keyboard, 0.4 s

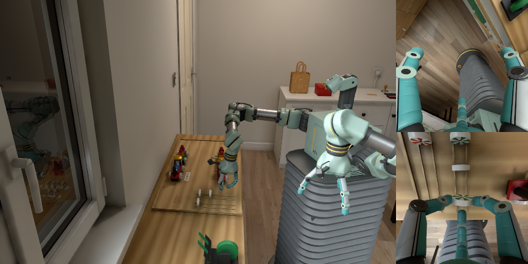R 128 841 1320, -14 99 1, 60 8 80, 31, tips 0 -27 146, 21 16 145, -14 8 142. L 406 566 835, 0 100 0, -96 0 29, 142, tips 0 82 147, 71 -41 147, -71 -41 147. Base. Camera 1697, 0 39 92, 100 0 0

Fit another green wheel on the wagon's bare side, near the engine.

R> a9 r37 w51 k3 e27 l2 x6 thumb 0 -5 2 index 8 3 3 middle -6 4 3
